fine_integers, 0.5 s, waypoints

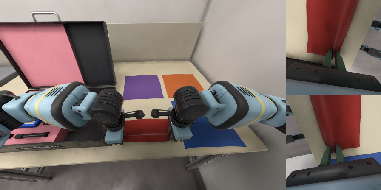R 386 -123 16, 1 1 -100, 100 5 1, 16. L 375 89 15, 1 -1 -100, -100 -6 -1, 12. Base. Head 0 45. Camera 217 0 422, 71 0 -71, 0 -100 0
38607,-12283,1571,-21584,-22786,-167,1600,37506,8935,1503,-22890,21488,-213,1231,0,0,0,-2,7867

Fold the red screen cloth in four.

37533,-12388,1531,-21582,-22787,-154,3401,36416,8832,1374,-22894,21492,-195,3429,14,10,2,-2,7867
